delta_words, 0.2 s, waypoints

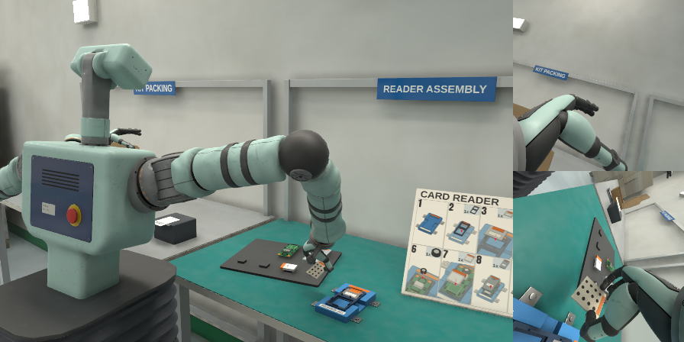R 169 485 1082, 38 90 23, -52 0 85, 25, tips 13 13 91, 13 65 91, 5 37 53. L -430 191 1520, 97 23 11, 0 44 -90, 81, tips 13 10 103, 18 -89 104, 3 -89 105. Base. Camera 566, 0 20 98, 100 1 0

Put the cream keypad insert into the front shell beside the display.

R right 28 down 17 near 35 tipnear 7 ccw 10 tipleft 8 close 15t500506499i500494498m500500500 L right 0 B500500500
